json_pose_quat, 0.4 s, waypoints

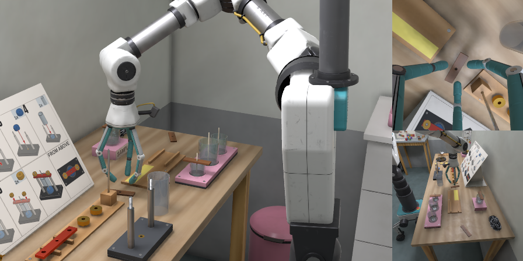R 504 -263 50, -1 0 -100, -3 100 0, 39, tips 0 -26 199, 23 13 200, -23 13 199. Base. Camera -4 1144 755, 21 -91 -36, -97 -23 3
{"arm": {"position": [0.504, -0.263, 0.050], "rotation": [0.004, 0.014, -1.000, 0.002], "gripper": 0.039, "thumb": [0.000, -0.026, 0.199], "index": [0.023, 0.013, 0.200], "middle": [-0.023, 0.013, 0.199]}, "base": [0.000, 0.000, 0.000]}

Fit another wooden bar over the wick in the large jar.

{"arm": {"position": [0.517, -0.252, 0.036], "rotation": [-0.002, 0.018, -1.000, -0.002], "index": [0.022, 0.012, 0.200]}}
